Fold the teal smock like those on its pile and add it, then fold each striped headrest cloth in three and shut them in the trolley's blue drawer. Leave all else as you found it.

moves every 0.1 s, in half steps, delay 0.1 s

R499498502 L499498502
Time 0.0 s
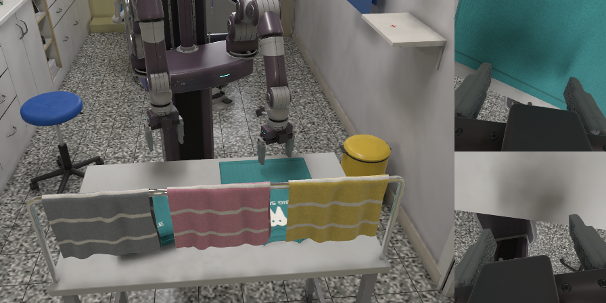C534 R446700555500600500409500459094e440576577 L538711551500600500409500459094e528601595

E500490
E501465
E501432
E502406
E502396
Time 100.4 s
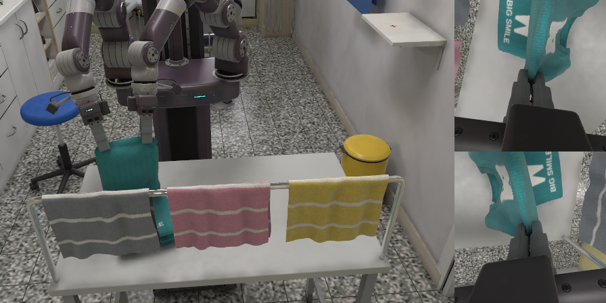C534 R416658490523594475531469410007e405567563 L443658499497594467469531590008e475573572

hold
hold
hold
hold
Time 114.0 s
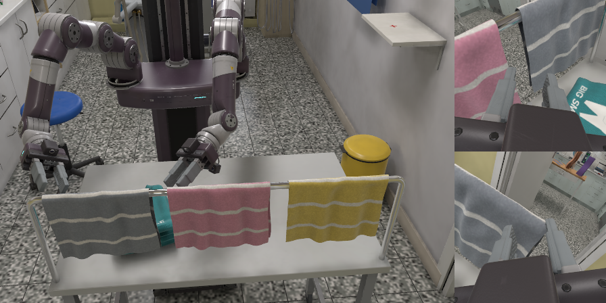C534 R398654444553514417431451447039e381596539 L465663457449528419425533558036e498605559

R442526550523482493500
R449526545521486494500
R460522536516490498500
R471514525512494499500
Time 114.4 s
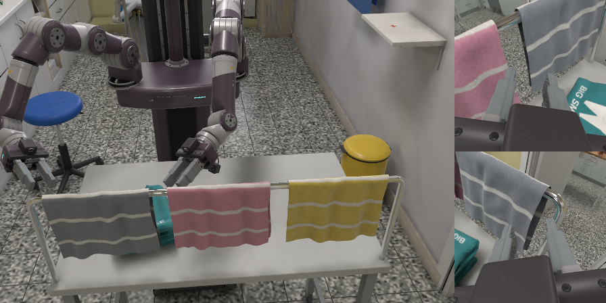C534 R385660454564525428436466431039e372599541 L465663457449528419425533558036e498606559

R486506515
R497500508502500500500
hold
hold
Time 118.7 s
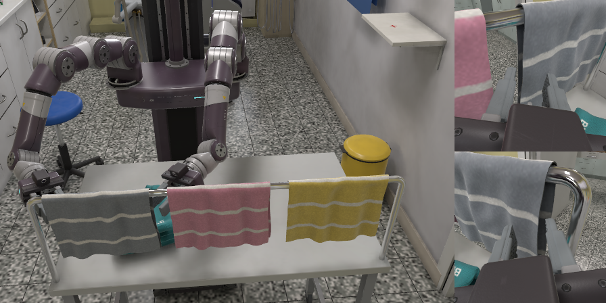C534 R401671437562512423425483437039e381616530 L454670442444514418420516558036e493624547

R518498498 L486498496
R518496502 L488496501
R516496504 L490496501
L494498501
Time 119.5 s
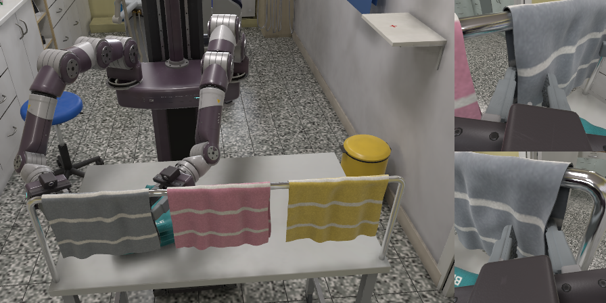C534 R405671436562512423424483437039e383616529 L450670440444514418420516558036e491626546

hold
hold
hold
hold
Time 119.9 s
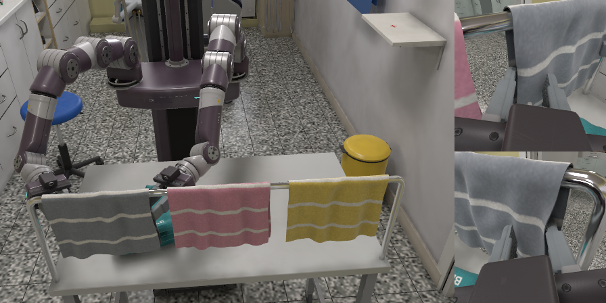C534 R405671436562512423424483437039e383616529 L450670440444514418420516558036e491626546

hold
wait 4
R506496501 L496496498
R508496497498500500497 L492496495
R509496495 L491498493
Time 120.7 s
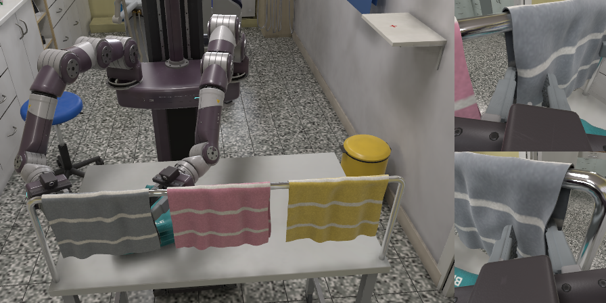C534 R405671436562512423424483437035e384616529 L449670440444514418420516558036e490626546

R508498497500500500494 L491496493498500500492
R506498499 L496498496
R502498500500500500492 L502496498500500500493
R500496500
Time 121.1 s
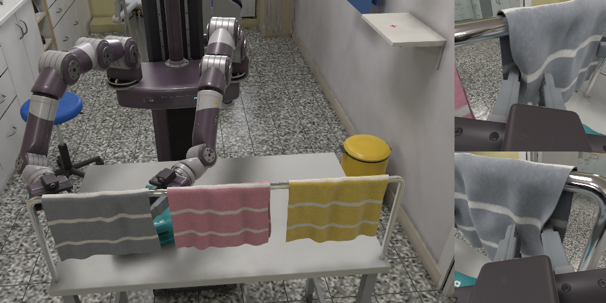C534 R406671434562511423424483437021e384617529 L448670438444514418420516558021e490628545

R498496500500502500494 L506496503500500500494
R498496500 L506496501
R498496500500500500484 L508496499500500500492
R496496500 L508498499500500500492
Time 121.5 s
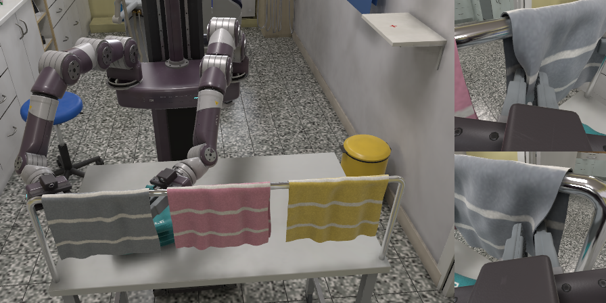C534 R405671434562512422424483437002e384617529 L449670437444514418420516558006e490628545

R494496497 L508496499
L506496499
L506496501
hold
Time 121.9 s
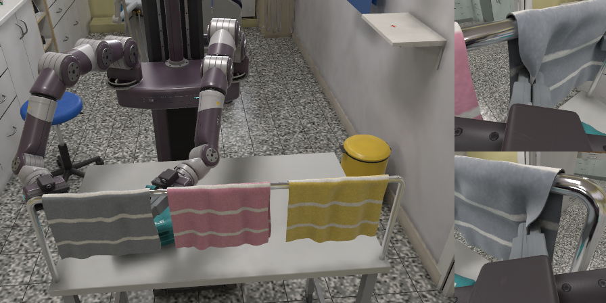C534 R404670433562511422424483437002e384618529 L450670437444514418420516558006e491628544

hold
hold
hold
hold
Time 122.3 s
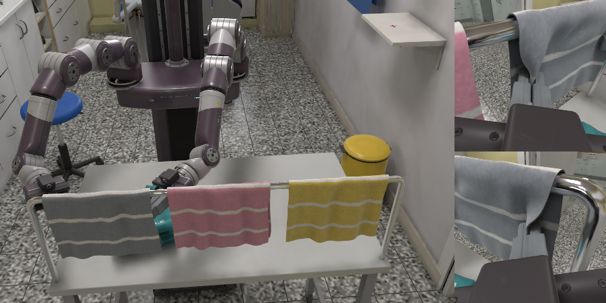C534 R404670433562511422424483437002e384618529 L450670437444514418420516558006e491628544

hold
hold
hold
hold
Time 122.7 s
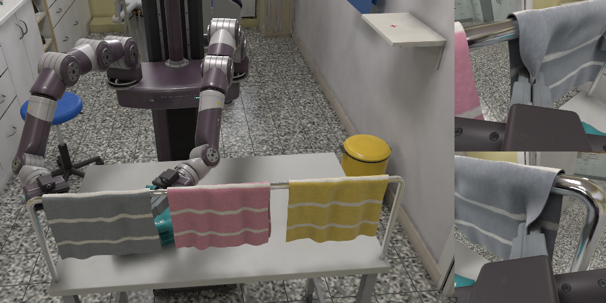C534 R404670433562511422424483437002e384618529 L450670437444514418420516558006e491628544

hold
R500490520500498504500 L500490522
R498484538500496504500 L499484542500502498500
R496476552502496504500 L498474554500504496500
R496470554501494506500 L498470556501506494500
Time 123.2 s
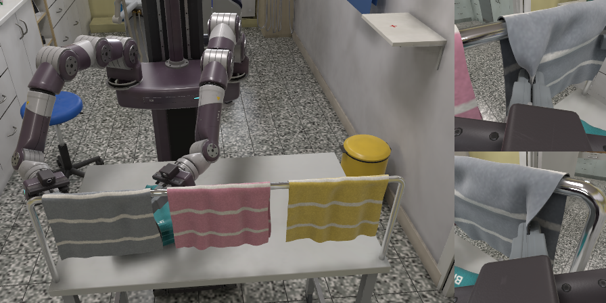C534 R403668439563513423425482436002e382611531 L450667443443515419421517559006e491621548

R499458548501492506500 L498458550503508494500
R499448542501490506500 L499448542503510494500
R500434538501490506500 L500434538503510494500
R500422538501490506500 L500422536503510494500
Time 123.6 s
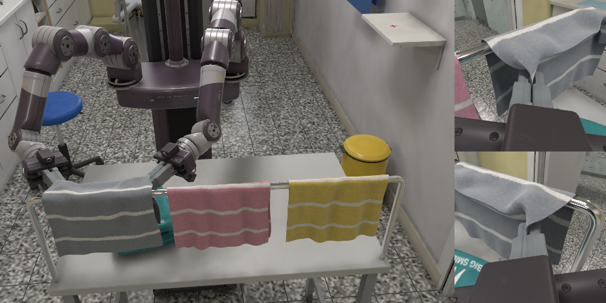C534 R403656449567517427431479431002e381599537 L449655454439519423426520564006e492608555

R500418540503488506500 L500418538503510494500
R499418542503488506500 L497420542505510494500
R499422546503488506500 L497422544505510494500
R498422550504486504500 L499422548502508496500
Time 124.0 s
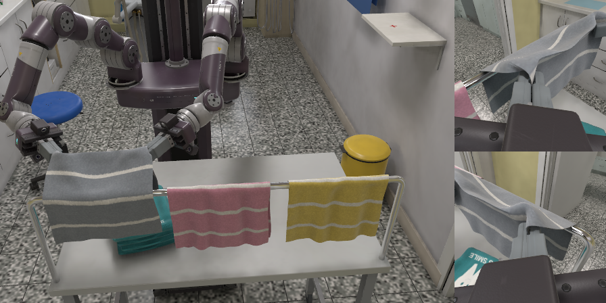C534 R402639458571522433437478426002e382585546 L448638462435524428431521569006e494593563

R498422554504484502500 L498420552502508498500
R498422556504484502500 L498422556502508498500
R497426560504484502500 L497426560502508496500e508452555
R497436564504486502500 L497436562502508496500
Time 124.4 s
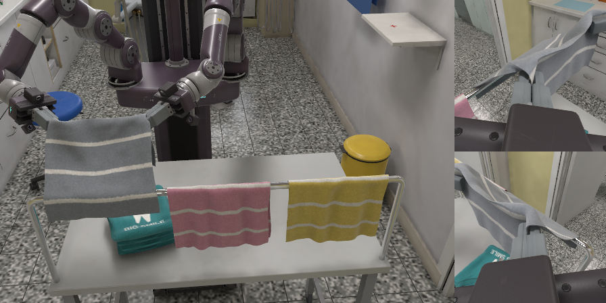C534 R400624470577525441445479419002e383575556 L448623474432526431434521572005e495581575

R496452568504486502500 L497452566504508498495
R498466570506484503500 L496466572504510498500
R497484578506484505500 L497484580504512496500
R496498588506484505500e500486520 L496496586504514496500e509464549
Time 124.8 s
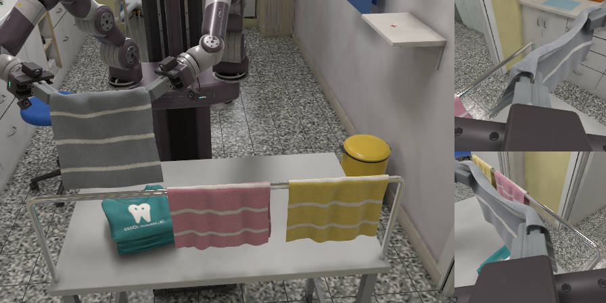C534 R399618483581528449453480414002e383569565 L446618487429528436439520576003e497573587

R497504598506482503500e498480538 L497504596506516499500e507458545
R497508602506482505500e500482538 L497508602506516499500e509458547
R495512602506484505500e502484536 L497512602506516497500e507464547
R495516600506484505500e500488532 L497516600506518497500e505468541
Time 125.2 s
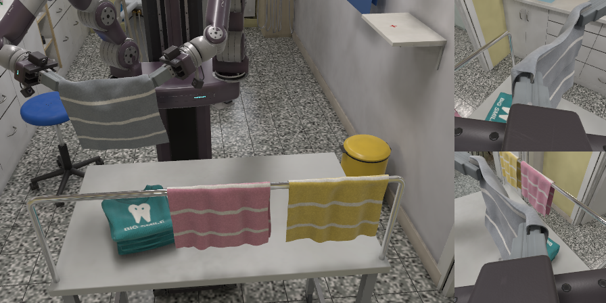C534 R398620503585532459463482409002e384565574 L445620508423532444447518583003e498565598

R495524594506484505500e499490526 L497524594506516497500e504472533
R496532590506484505500e494492521 L498532590506514497500
R496542588506486505500 L496542588506514497500
R496552586506486505500 L496552588506514497500
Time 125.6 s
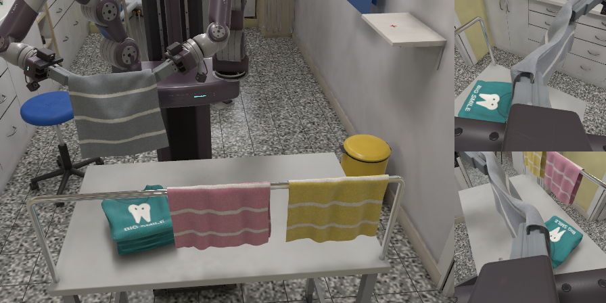C534 R396629525588536469473485405002e383563579 L444628529419536455457515589003e499561605

R497556580508486505500 L499556582506514497500
R496554574508486505500 L500556574506514497500
R497548562505486507500 L499548564506514497500
R499538548505486507500 L500538550506514497500
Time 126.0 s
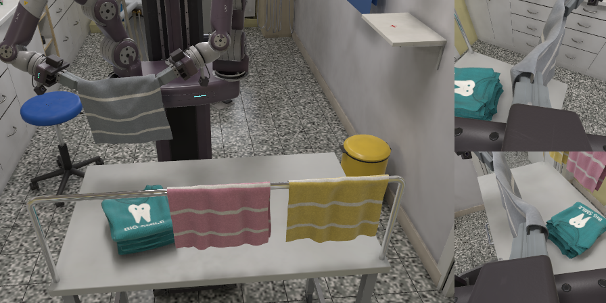C534 R395640539590539479482488402002e379565580 L443639543416540464465512593003e499562607

R499522528 L501522530
hold
hold
R500498502 L504498500
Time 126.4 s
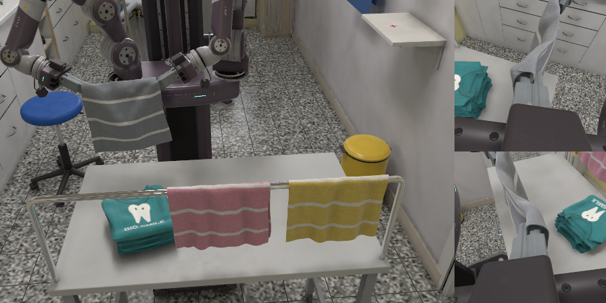C534 R395642541590541482485489402002e378566580 L443641546415541466468511594003e499563606

hold
hold
hold
hold
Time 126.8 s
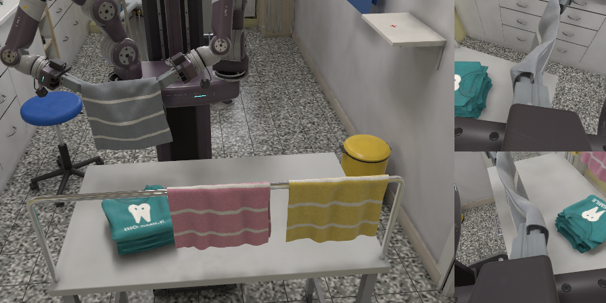C534 R395642541590541482485489402002e378566580 L443641546415540466468511594003e499563606

hold
hold
hold
hold
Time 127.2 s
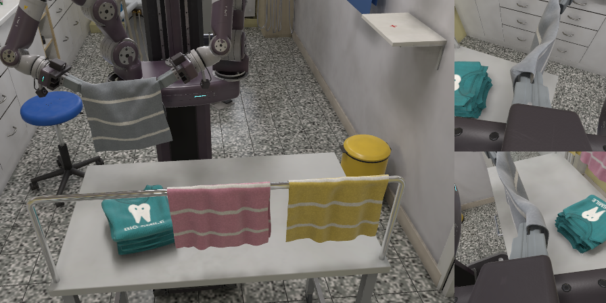C534 R395642541590541482485489402002e378566580 L443641546415540466468511594003e499563606

hold
hold
hold
hold
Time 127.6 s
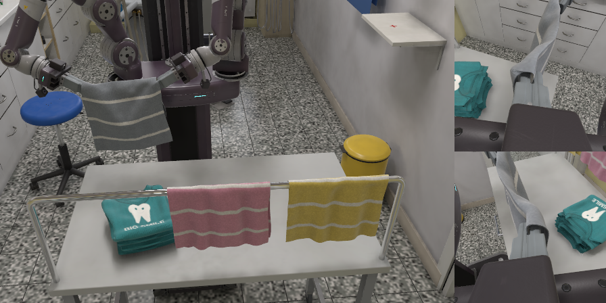C534 R395642541590541482485489402002e378566580 L443641546415540466468511594003e499563606

hold
hold
R498514516500498498500 L502514516500502500500e498500486
R497530528500496496500 L503532530502504502500e495504469
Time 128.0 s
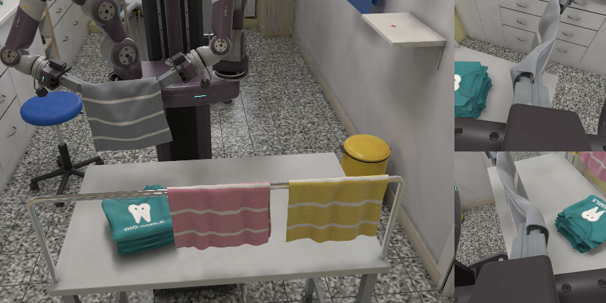C534 R395644544590539483486490402002e376566580 L443643548414540467469510594003e499563605

R494542532502496496500e483510494 L502542534502504504500e493508453
R495546528502496498500 L503546528501504506500e493516441
R496544514502496498500 L504546515e493522437
R498542498502496498500 L506542501502502502500e495526439
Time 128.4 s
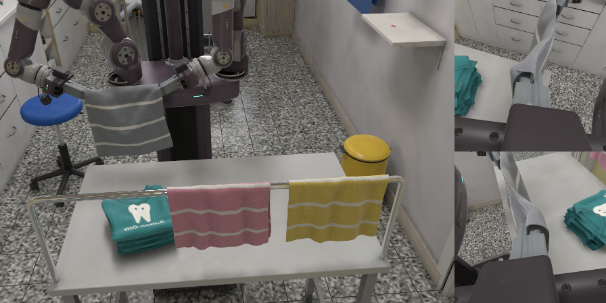C534 R394652548592537485488491401002e370572577 L442652552413538470471509595003e497566593

R501540488e483518486 L505540491502502502500e496532443
R500540482502498500500e475528469 L506542483500502502500e499536441
R501542474e480516478 L509544475e498540443
R502546466e476534461 L508546467500500500500
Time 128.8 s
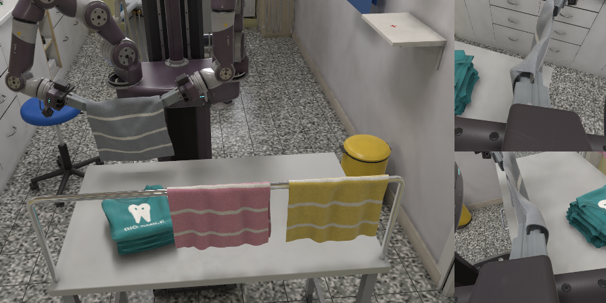C534 R395662543592536488490493401002e365578570 L443662547411536471472508596003e497573580

R503548456e481542456 L509548457
R502548446 L510548449
R503550440 L510550443
R503550440 L509550441
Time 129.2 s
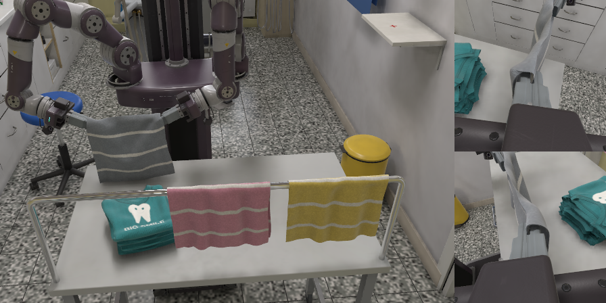C534 R396673531593536489491493401002e362588560 L444673536411536472473508596003e497583567

R503554438 L511554439
R503556434 L511558435500498498500
R504558430498504504500 L512560433
R504558432 L512558433498498496500
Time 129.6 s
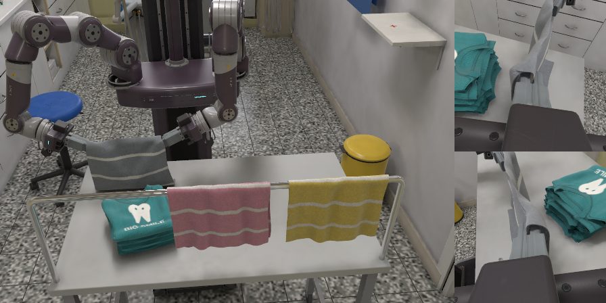C534 R397686517592536488490492401002e362601549 L445685521411537472473507596003e498596556

R504550446500502504500 L510550447
R502536462498502504500 L508538465498498496500
R500522486491500505500 L507522489492502495500
R499512508485496504500 L505512511487504494500
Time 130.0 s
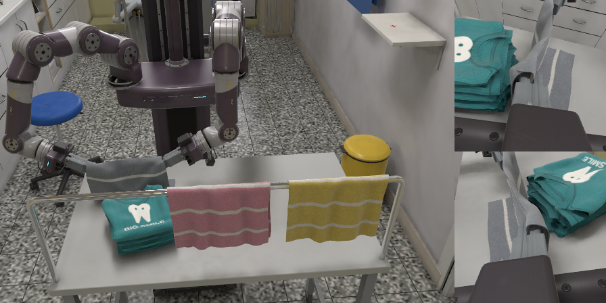C534 R398693511592538487491489401002e363609544 L446692515412538472474512596003e498604550

R497506528477492507500 L503506528479508492500
R495504542471488509500 L501506542473512487500
R494506554471488511500 L500506554472514485500
R493508560471486511500 L499508560472514485500
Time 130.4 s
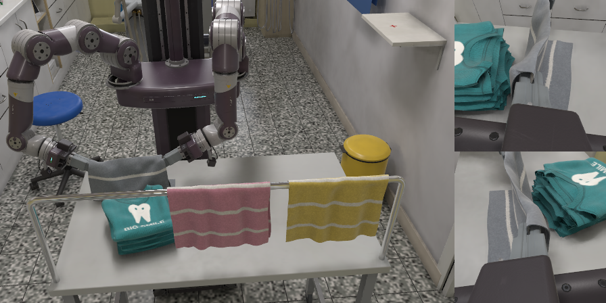C534 R397694518591539487499471404002e361608547 L445694522413540471482529594003e497604553

R493516560468486513500 L499516562472514485500
R494524556468486513500 L501526559472514485500
R494532552470486513500 L502534553472514485500
R495538546470486515500 L501538548474514483500
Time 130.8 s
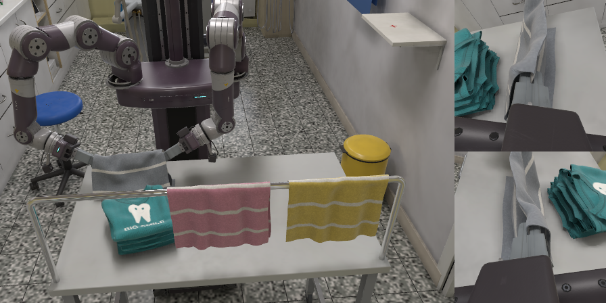C534 R396701531589544487512449415002e357608552 L444700535415544471498551586003e495606555

R496540540474486513500 L501540540477512485500
R494542534479488512500 L502542534479512488500
R495542526481490510500 L503542528481510488500
R496542522483492510500 L503542525483510488500
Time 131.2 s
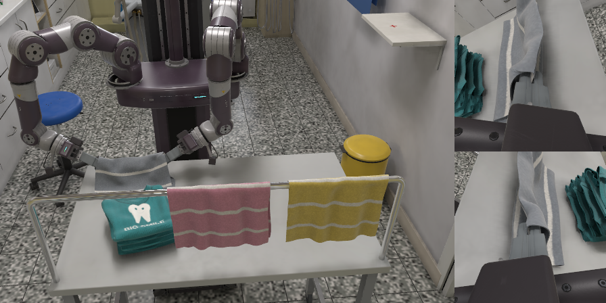C534 R395709537588547487522439424002e354614554 L443708541416547472508562578003e492613555

R496536518483492510500 L504538521483510488500
R496528514483492510500 L504530517485508488500
R497516510487494507500 L505516513491504493500
hold
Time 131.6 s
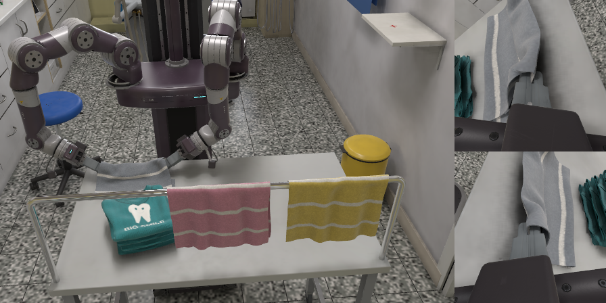C534 R395715540586549487529432433002e352618554 L443715544418550472517568571003e490618555

L506500505498500498500
R498498500
hold
R496496500502502502500 L504496500502500500500
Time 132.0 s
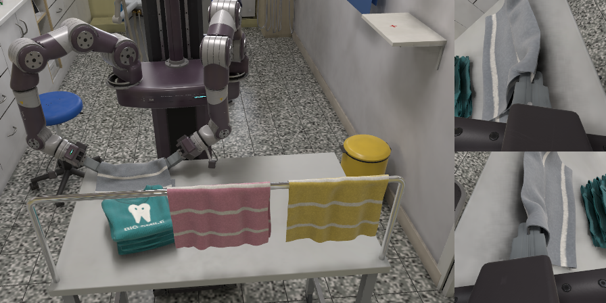C534 R395715540586549487529432433002e352618554 L443715544418550472517568571003e490618556

R496484496510506497500 L504486498511494505500
R497470492521512492500 L507472495521488512500
R497458490527514489500 L507460491524486515500
R497450488527514489500 L507452491526486517500
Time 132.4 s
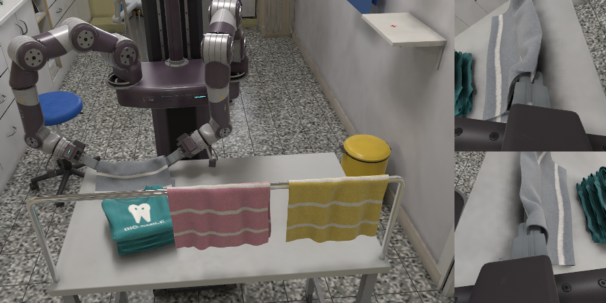C534 R395709538588546488520442421002e353615554 L444708542416547472505558581003e492614555

R495444489527516489500 L507444491526486517500
R495440493527516489500 L507440495526486517500
R496436500528514487500 L506436501524486515500
R496432504526510487500 L505434507522488517500
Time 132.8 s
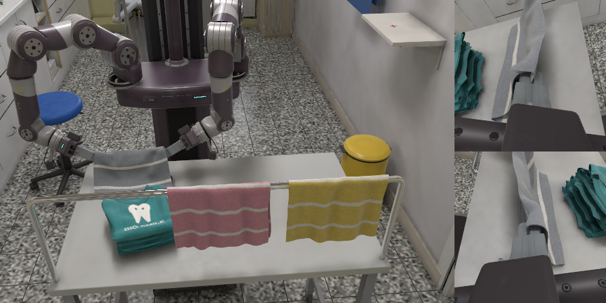C534 R395697537590541488506458409002e354607556 L444696541414542472491542590003e494605557

R495428508524510487500 L505428511522490517500
R497424512526510487500 L505424513524490517500
R496424516526510487500 L504424517524490517500
R494426517523510489500 L504428519522490519500
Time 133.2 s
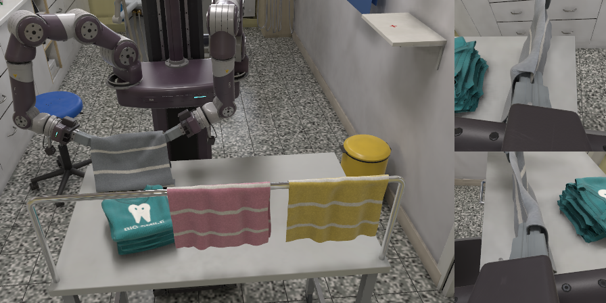C534 R395683539593536488497474404002e356597560 L444683543411537471480527594003e496593562

R494428517519508490500 L502430518517492514500
R496432518515506492500 L502432518513496510500
R496434518513504493500 L504434519511496507500
R496436518513502495500 L504438519511496507500
